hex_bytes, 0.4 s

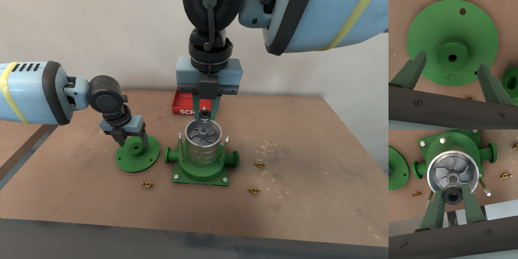R 25 235 245, 0 100 0, 100 0 -6, 27. L -213 418 285, 0 100 0, 100 0 -6, 78. Base. Camera 483, 0 77 64, 100 0 0

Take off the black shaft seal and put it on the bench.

8037FF7C6800800800E1F8008008008008008004AB800800800
